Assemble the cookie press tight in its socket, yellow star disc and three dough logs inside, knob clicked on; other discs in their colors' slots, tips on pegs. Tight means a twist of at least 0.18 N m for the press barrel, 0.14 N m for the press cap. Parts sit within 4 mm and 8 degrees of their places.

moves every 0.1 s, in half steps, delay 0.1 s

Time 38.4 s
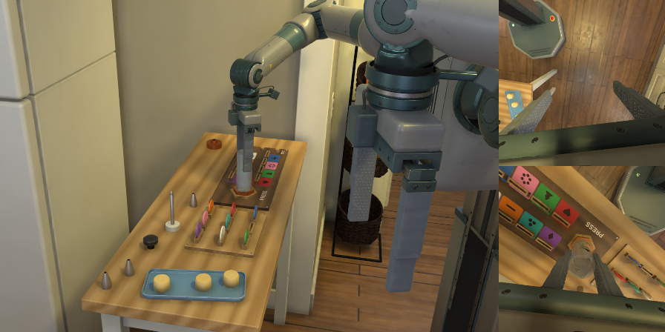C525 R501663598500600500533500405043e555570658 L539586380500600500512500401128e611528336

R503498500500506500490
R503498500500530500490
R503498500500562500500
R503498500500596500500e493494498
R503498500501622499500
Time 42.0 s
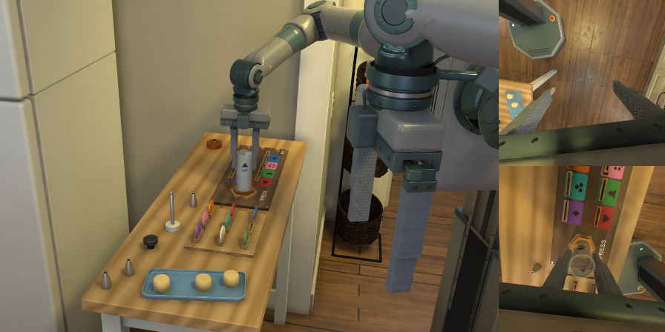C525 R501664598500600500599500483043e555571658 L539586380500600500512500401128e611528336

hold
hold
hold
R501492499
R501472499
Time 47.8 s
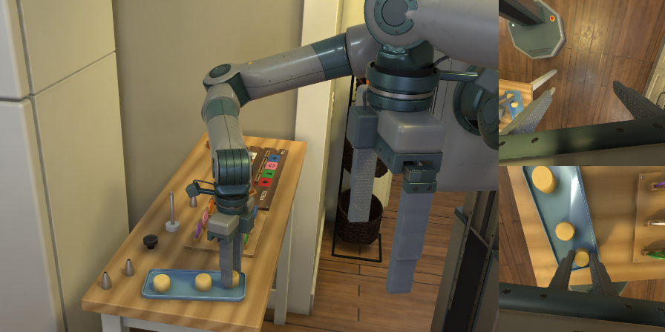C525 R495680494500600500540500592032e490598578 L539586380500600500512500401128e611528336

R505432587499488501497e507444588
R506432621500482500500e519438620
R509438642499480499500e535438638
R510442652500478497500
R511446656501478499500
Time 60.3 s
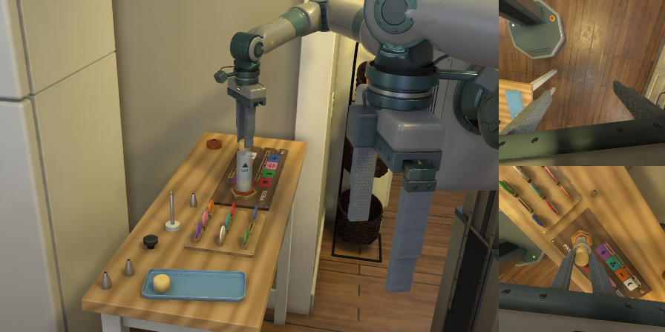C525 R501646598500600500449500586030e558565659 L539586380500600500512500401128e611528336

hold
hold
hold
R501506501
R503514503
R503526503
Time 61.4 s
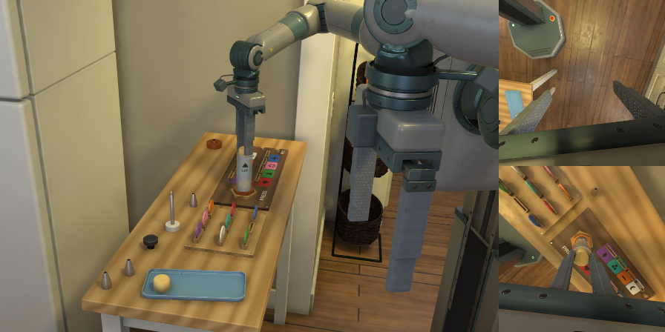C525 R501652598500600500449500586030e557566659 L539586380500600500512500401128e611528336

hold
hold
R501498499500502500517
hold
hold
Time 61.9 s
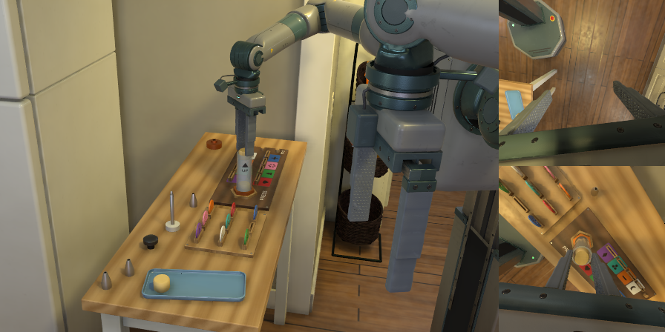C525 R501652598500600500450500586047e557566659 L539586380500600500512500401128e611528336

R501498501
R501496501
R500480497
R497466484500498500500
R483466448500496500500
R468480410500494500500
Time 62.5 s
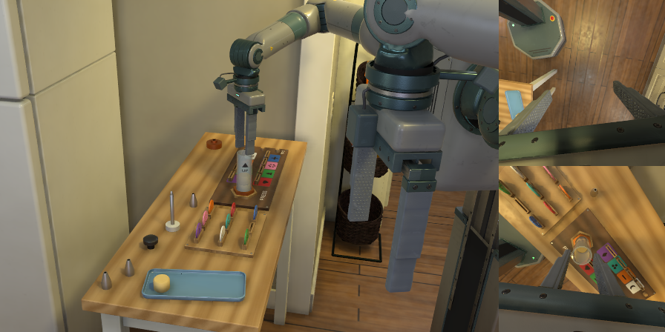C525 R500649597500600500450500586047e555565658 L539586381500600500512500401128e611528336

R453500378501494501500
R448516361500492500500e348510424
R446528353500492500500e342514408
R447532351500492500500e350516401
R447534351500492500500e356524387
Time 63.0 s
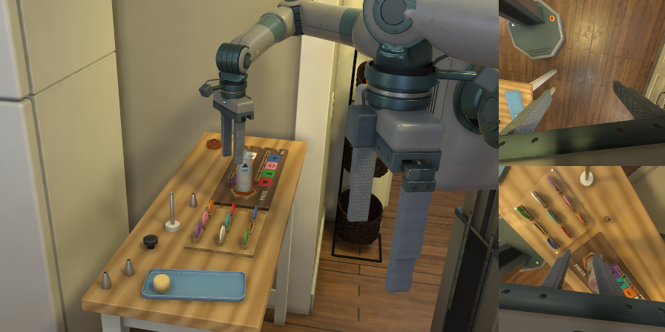C525 R492649575500600500446500584047e533567648 L539586380501600500512500401128e611528336

R447532351499492501500e369522384
R447534351499492501500
R446536353499492501500
R446534353499492501500
R446534353499492501500
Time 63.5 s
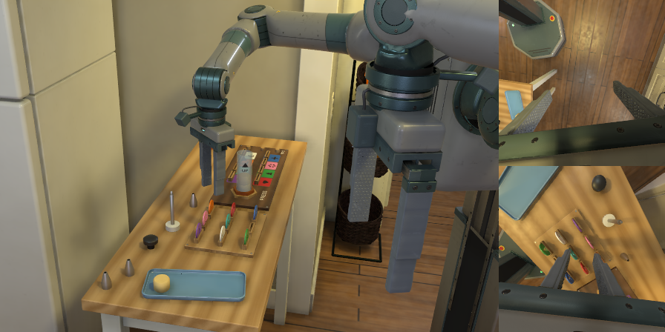C525 R480657546501600501442500581047e506571624 L539586380500600500512500401128e611528336

R446534353499492501500
R446534353499492501500e430526356
R446536353500492503500
R446536353498492504500
R447540357498492504500
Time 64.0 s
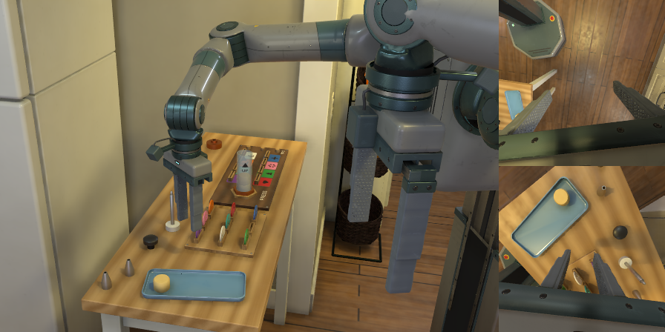C525 R469664516501600501437500578047e490577596 L539586380500600500512500401128e611528336

R449544366497492503500
R458548390
R469548420499496501500
R483536454
hold
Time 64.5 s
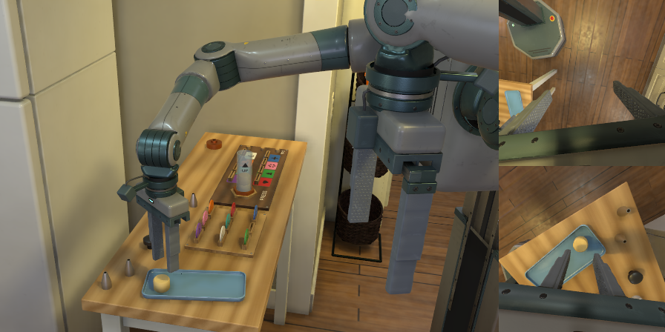C525 R459674490501600500434500575047e485586567 L539586380500600500512500401128e611528336

hold
hold
hold
hold
hold
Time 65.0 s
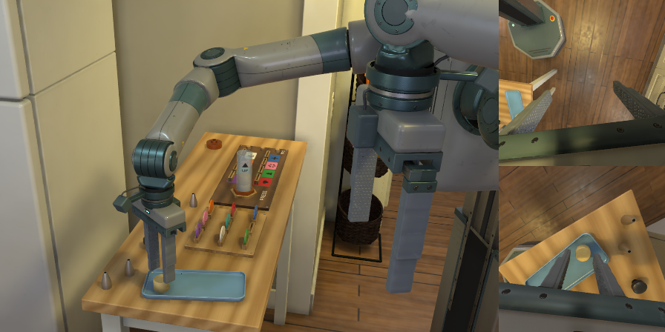C525 R459676488500600500433500575047e485586566 L539586380500600500512500401128e611528336

hold
R501498504
hold
R501498504
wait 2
R501508504
R500518506
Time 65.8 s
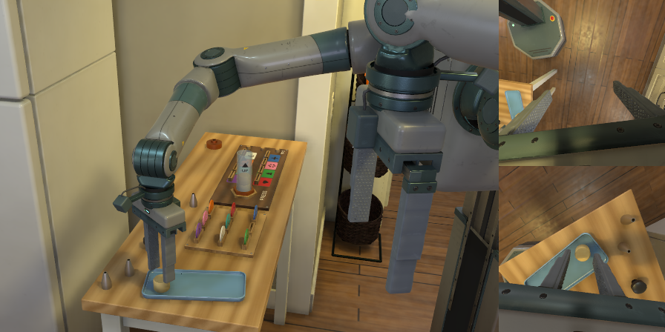C525 R458676488500600500433500575047e485586566 L539586380500600500512500401128e611528336

R500530506
R500536503499500501500
R501528501
R501514501499500501497
R501504501
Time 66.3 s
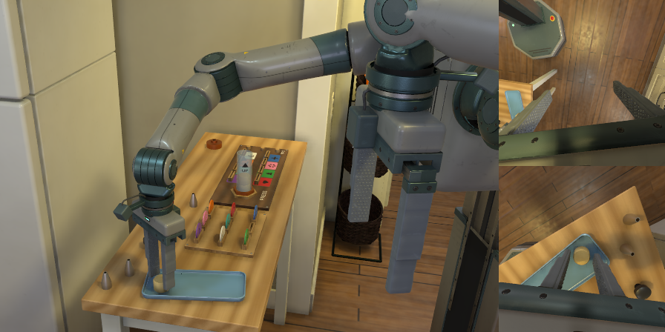C525 R458681489500600500433500575047e486590566 L539586380500600500512500401128e611528336

R503500503500500500497
hold
R501498501500500500497
R501498501
R501498501500500500497
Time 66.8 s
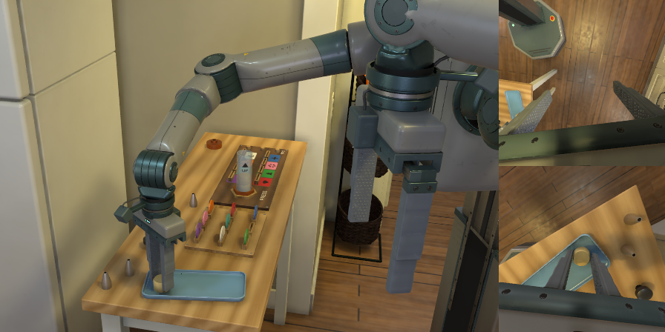C525 R458682489500600500433500575038e486590566 L539586380500600500512500401128e611528336

hold
R501498501500500500497
hold
R503494503
R503478506500500500497
R508458515
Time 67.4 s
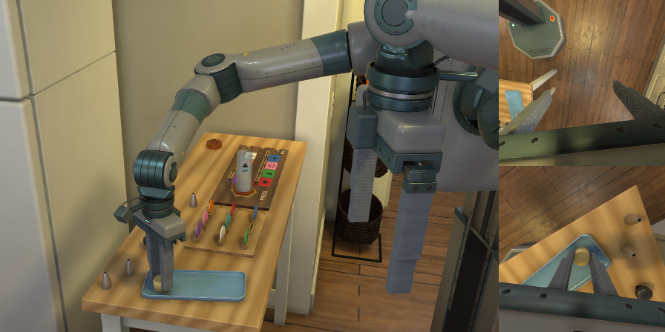C525 R458681489500600500433500575032e485590566 L539586380500600500512500401128e611528336

R519442545
R531434582500500500497
R545436616e513450620
R554442635e525456636
R557446645e536458642
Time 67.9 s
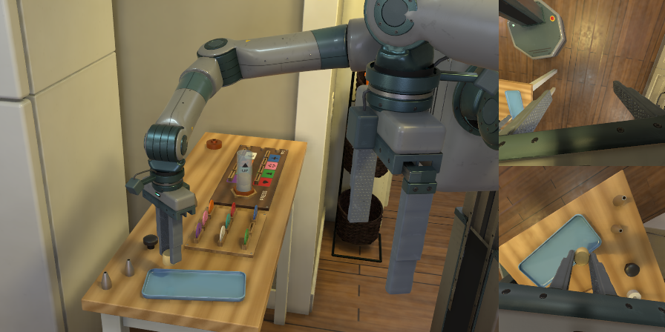C525 R464670504499600500433500575030e487581584 L539586380500600500512500401128e611528336

R560452648e549464647
R559452649e557466642
R561454649e567464641
R560454651e579464642
R561456652e589462638
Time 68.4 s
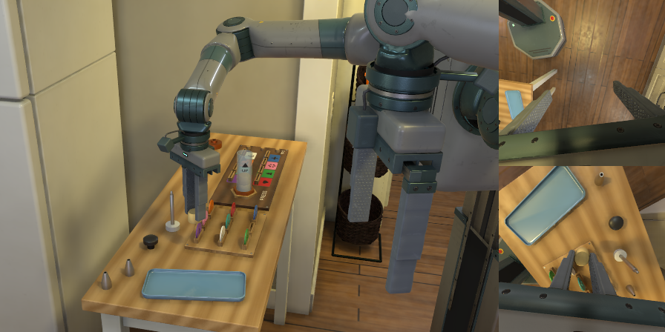C525 R475660533499600499433500575030e499574613 L539586380500600500512500401128e611528336

R563456651
R561456649
R561456649
R561456649
R560454651
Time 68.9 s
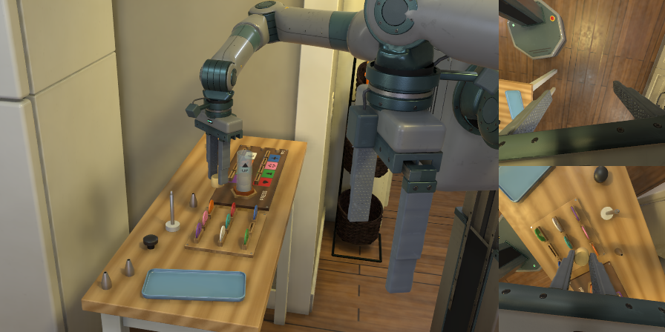C525 R487652562500600499433500575030e521568639 L539586380500600500512500401128e611528336

R560456648
R560460648
R559468641
R552486620
R539502591
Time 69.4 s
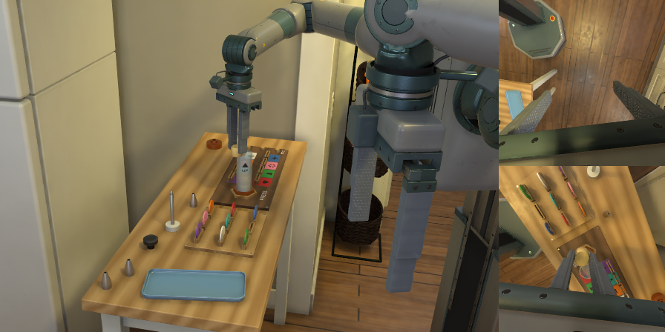C525 R498645591500600499433500575030e551565656 L539586381500600500512500401128e611528336

R524510557
hold
R505502512
hold
hold
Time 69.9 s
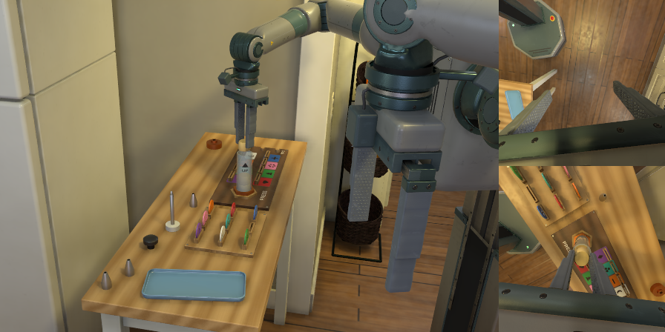C525 R501646598500600500433500575030e558565659 L539586380501600500512500401128e611528336

hold
hold
hold
R501498499
R502498496
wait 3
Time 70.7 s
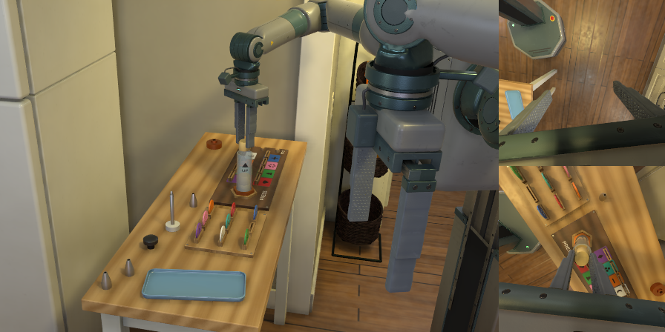C525 R501646598500600500433500575030e558565659 L539586380500600500512500401128e611528336

hold
R503508500
R503516503
R503528503
R503532503
R503526500
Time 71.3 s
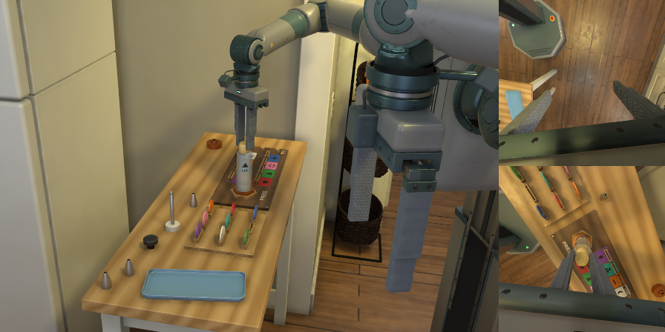C525 R501649598500600500433500575030e558566659 L539586380500600500512500401128e611528336

R503514500
hold
hold
hold
R503500500500500500517
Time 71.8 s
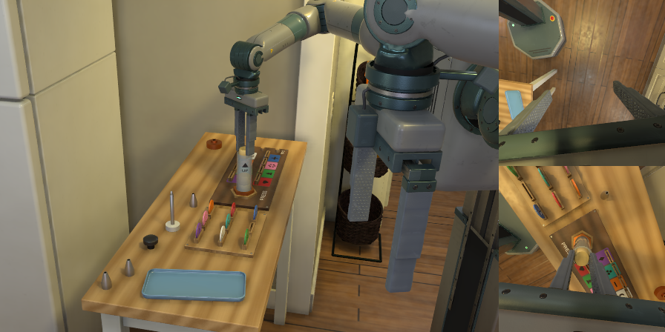C525 R501652598500600500433500575030e557566659 L539586380500600500512500401128e611528336

hold
hold
hold
R501494501
R501478507
R499464520
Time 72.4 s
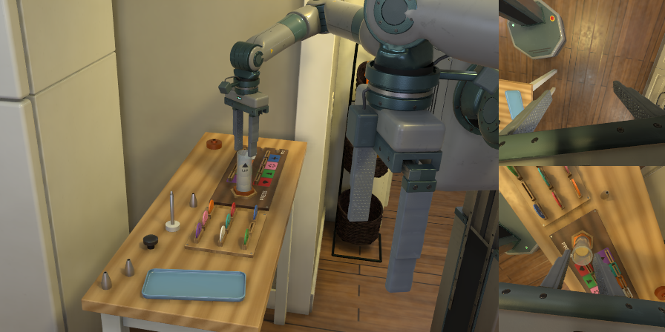C525 R501652598500600500433500575047e558566659 L539586380500600500512500401128e611528336

R493470558
R488490600500498500500
R483512634
R482530651500498500525
R477540657
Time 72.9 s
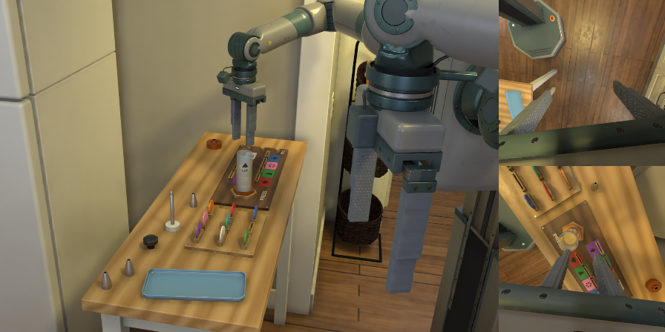C525 R499649614501600500433501574047e568565661 L539586380500600500512500401128e611528336

R473544659501498501500
R467546658
R462546655501496501500
R455546653
R448546652
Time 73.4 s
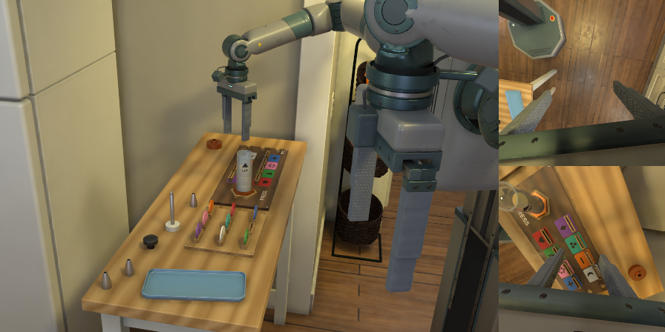C525 R492658645501600499432501573072e570565662 L539586381500600500512500401128e611528336

R441546650503498503500
R437548645503498503500e419516481
R434552639503496503500e402518472
R435552631
R446552610
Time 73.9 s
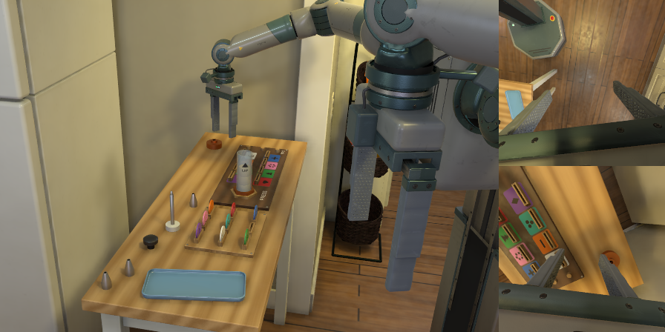C525 R481669674501600498430502572072e554569657 L539586381500600500512500401128e611528336

R459550583
R475538550
hold
R495508507
hold
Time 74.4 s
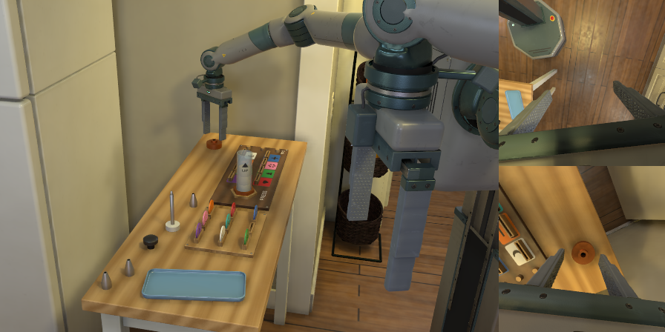C525 R474677687500600499430501571072e543574652 L539586381500600500512500401128e611528336

hold
hold
R500516500
R501532501
R503544500
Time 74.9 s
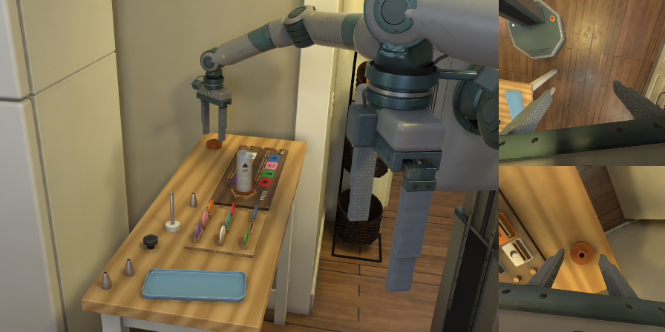C525 R474679687500600500430500571072e542576651 L539586381500600500512500401128e611528336

R501546499501498501500
R503534500
R501518499501500501460
R501504499500500500460
R501498499500500500460
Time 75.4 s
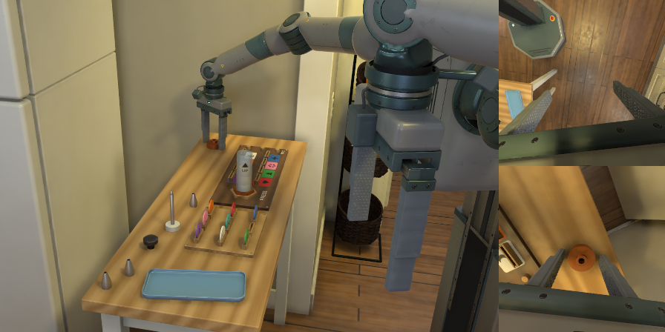C525 R474686688500600500429500571053e539579650 L539586381500600500512500401128e611528336

R501498499500500500490
R501494499500500500490
R502476493500500500490
R500456482
R496442445
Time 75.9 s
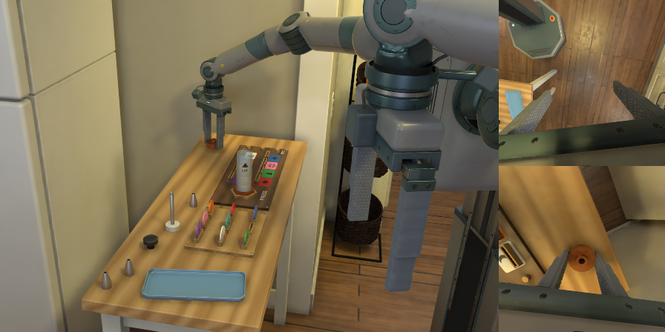C525 R473684687500600500429500571053e541577651 L539586381501600500512500401128e611528336

R490438405
R484442369500498500500
R483450349
R482456339
R482462336497498500500e497480500
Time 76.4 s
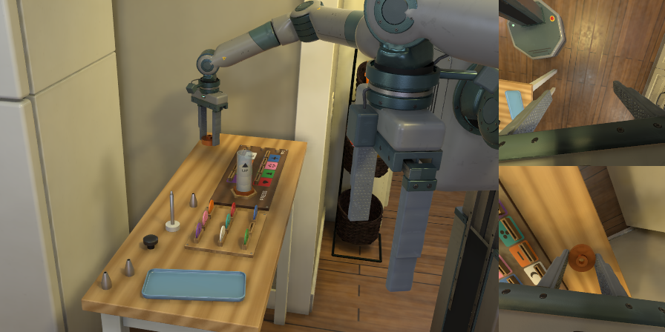C525 R470673663500600501429499570053e547570655 L539586381501600500512500401128e611528336

R482462333e483482493
R482464333e470486487
R482464333499498499500e459492481
R482464333e449490476
R482466333500498500500
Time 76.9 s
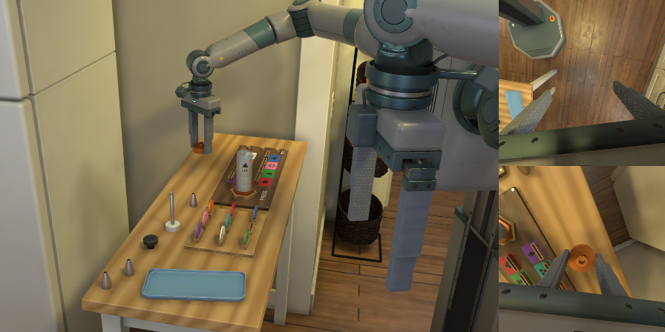C525 R466666630500600500428500569053e542567652 L539586381500600500512500401128e611528336

R481466335
R481464335499498501500
R481464335
R482464333499498499500e411490440
R482466333499498499500e406488431
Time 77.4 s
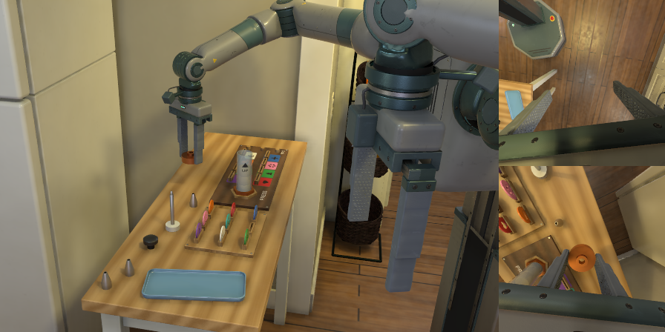C525 R462660597500600500427499569053e528566644 L539586381500600500512500401128e611528336

R481466335e405486424
R482468336500498500500
R482470336500498500500
R483476340
R486494365499498501500
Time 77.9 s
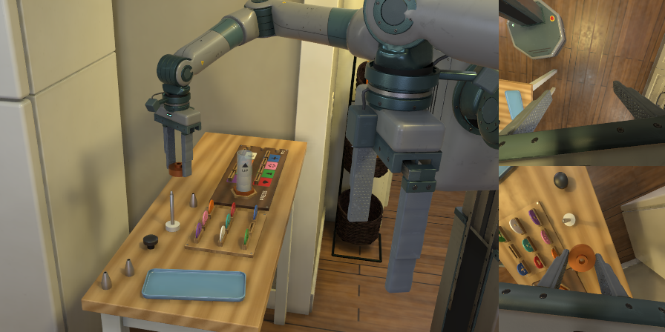C525 R457654564500600501427500568053e509564628 L539586380500600500512500401128e611528336

R490508396
R495512437
hold
hold
R501500499
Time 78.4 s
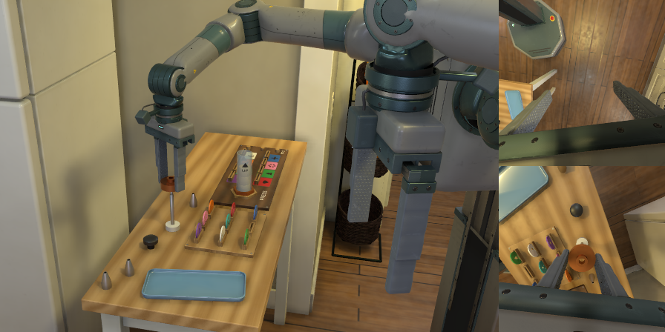C525 R456656551500600500426500567053e502566619 L539586380500600500512500401128e611528336

hold
hold
R500506503
R498516504e496500496
R500524506e493510490
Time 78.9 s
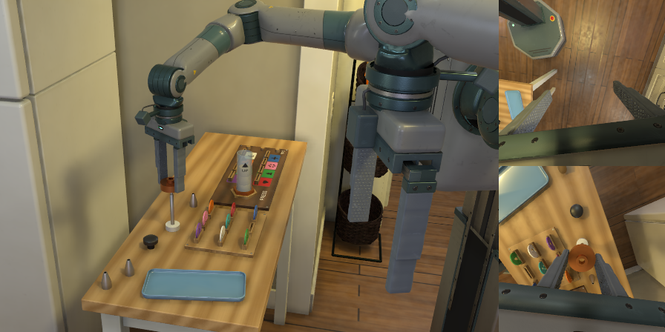C525 R456657551500600500426500567053e502566619 L539586380500600500512500401128e611528336

R500528503e493514490
R501530501e495516491
R503536500
R503536503
R501532501
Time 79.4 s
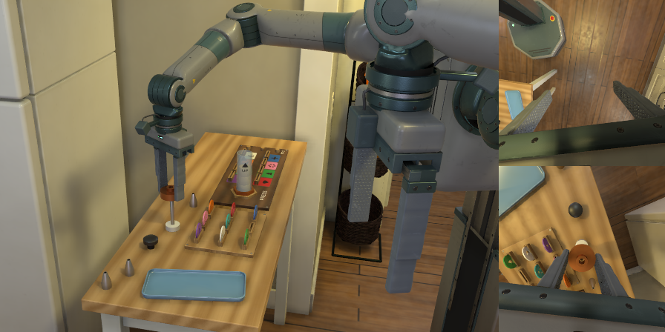C525 R456663551500600500426500567053e501569618 L539586380500600500512500401128e611528336

R503522503
hold
hold
hold
hold
hold
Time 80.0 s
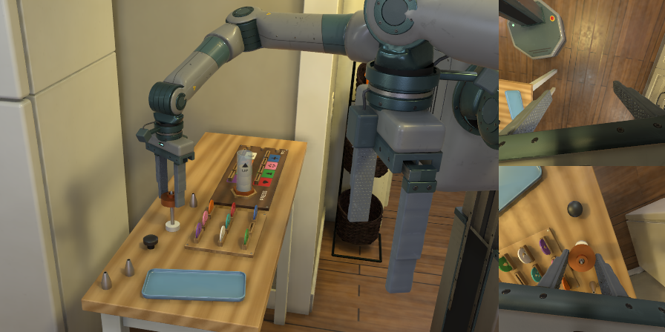C525 R456666551500600500426500567053e501571618 L539586380500600500512500401128e611528336

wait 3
R501520501
R501542501
R501568501
R501578501
R501580501
R501572501
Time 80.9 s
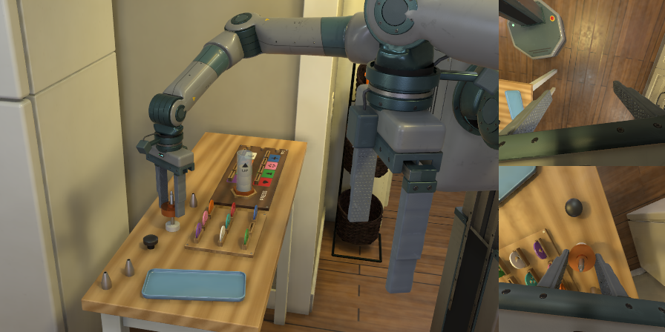C525 R456677551500600500426500567053e501577615 L539586380500600500512500401128e611528336

R501550501
hold
hold
hold
hold
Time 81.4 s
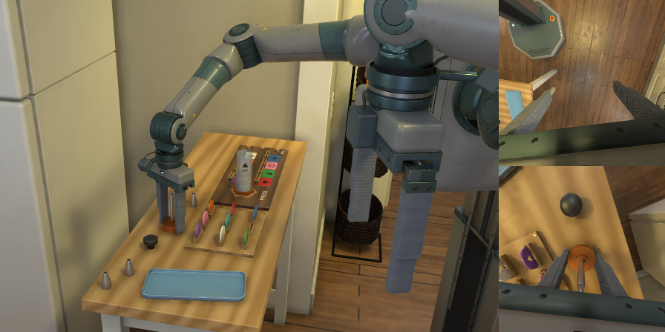C525 R455685551500600500426500567053e500581614 L539586380500600500512500401128e611528336

hold
R501498501500500500513
hold
hold
hold
R503486500
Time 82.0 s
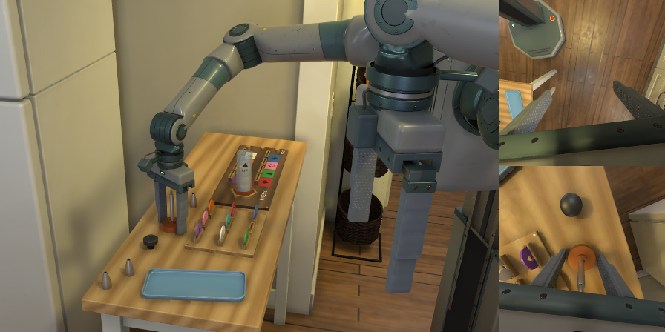C525 R455685551500600500426500567066e500581614 L539586380500600500512500401128e611528336

R503462500e497476503
R501428501e501456513
R501398501
R503378503
R503368500
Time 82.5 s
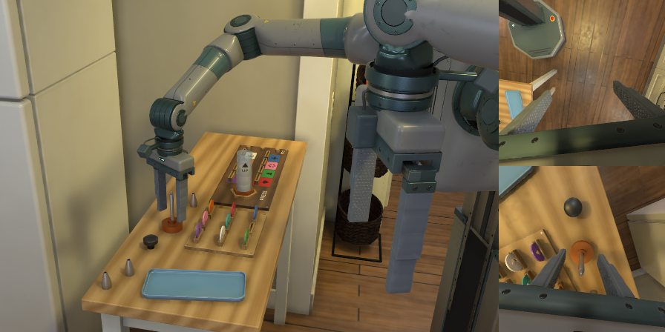C525 R455671551499600500426499567066e501573617 L539586380501600500512500401128e611528336

R494394481499486499500
R477448445499462499500
R462510410500442497500
R452560390501430499500e435532383
R455586396501432499488
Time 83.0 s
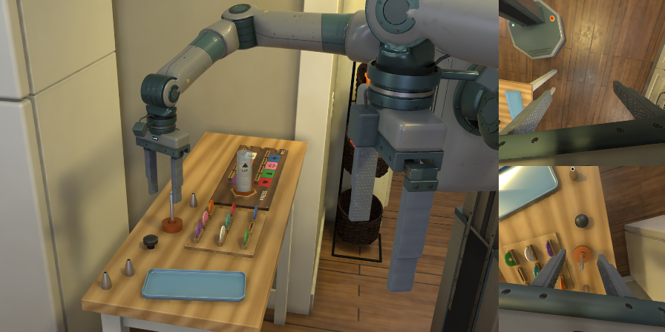C525 R451663540500600500412501547066e495570608 L539586380500600500512500401128e611528336

R465590419500446500500
R480574448499464501500
R490546474
hold
hold
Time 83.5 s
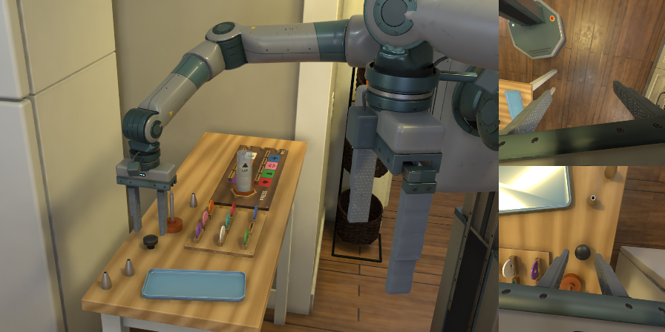C525 R446676529501600500403501523054e490577595 L539586380500600500512500401128e611528336

hold
hold
hold
hold
hold
R501510504
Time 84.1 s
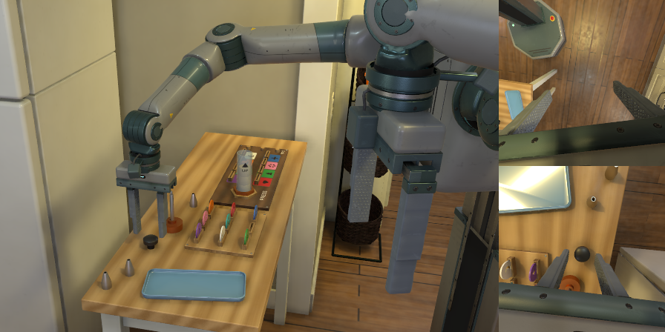C525 R446676529500600500403500523054e490578595 L539586380500600500512500401128e611529336

R503522506501500501500
R503538506
R501546504
R500536503
R501522501499500501460
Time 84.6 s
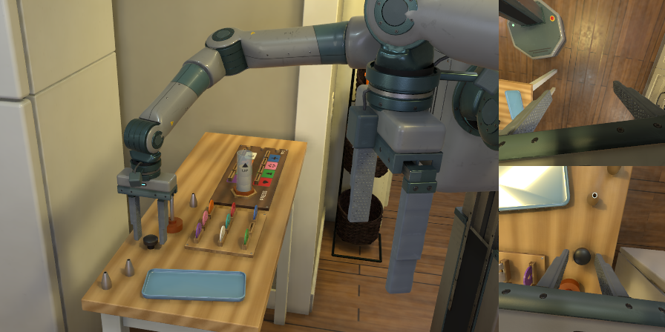C525 R446683529500600501403500523054e490581593 L539586380500600500512500401128e611529336

R501506501499500501460
R503500503499500501460
R503498503500500500490
R501496501500500500490
R501480501500500500490
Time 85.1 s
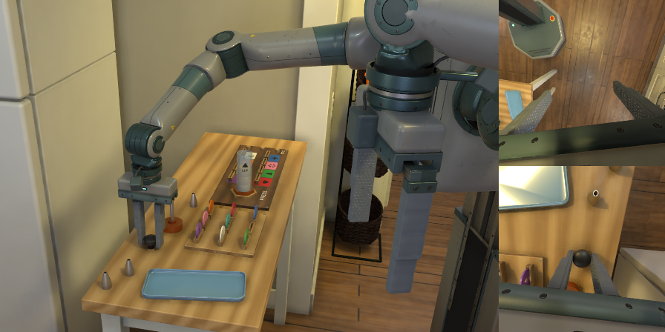C525 R446684529500600500403500523034e490582593 L539586380500600500512500401128e611529336

R501458504
R504424510500496500500
R510396520500488500500
R520382541500474500500
R532380563499458499500
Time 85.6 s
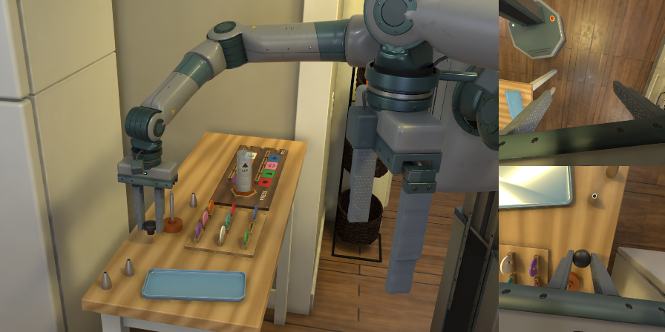C525 R446670532499600500402499517034e491574599 L539586380500600500512500401128e611529336

R542392586499444499500e542432591
R547408597500436497500
R545442592500442497500
R538474576500452497500
R526494550501468499500
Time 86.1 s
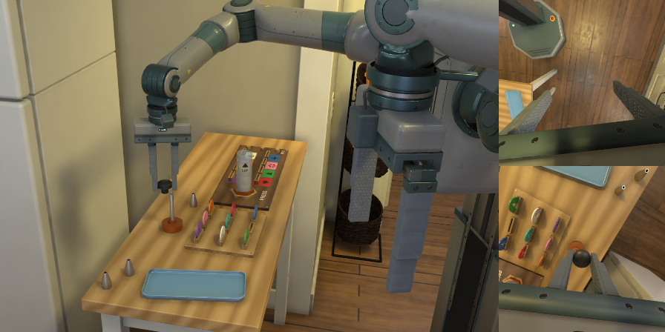C525 R454654548499600499402499480034e500564617 L539586380500600500512500401128e611529336

hold
hold
hold
hold
hold
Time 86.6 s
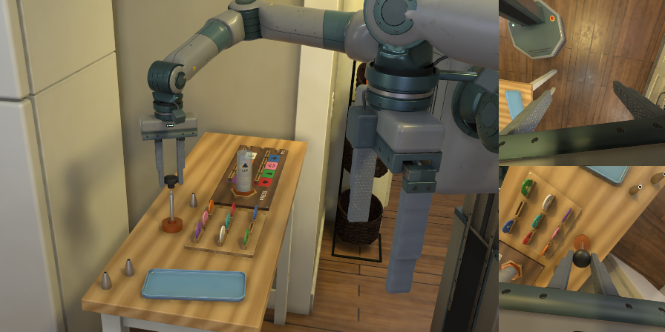C525 R456654551500600500404500472034e502564619 L539586380500600500512500401128e611529336

R501506501
R500514503
R500526503
R501532501e493514490
R501526501e495510491
Re496502496
